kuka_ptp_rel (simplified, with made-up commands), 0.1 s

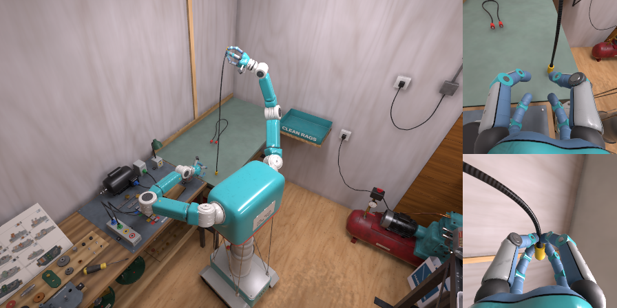R joints 131 66 -45 60 89 -47 39, 454 -267 1695, 78 49 38, -3 -57 82, 14, tips 0 -10 122, 9 0 122, 0 17 123, -18 0 124. L joints 79 51 -72 115 -88 29 -50, 423 -24 977, 10 -84 -53, -65 -46 60, 42, tips 0 28 123, 28 0 123, 0 -28 123, -28 0 123. Torso joints 383. Base. Camera -575 797 2226, 51 -56 -65, -72 -70 4

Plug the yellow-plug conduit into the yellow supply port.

R: GRIP(0.0)
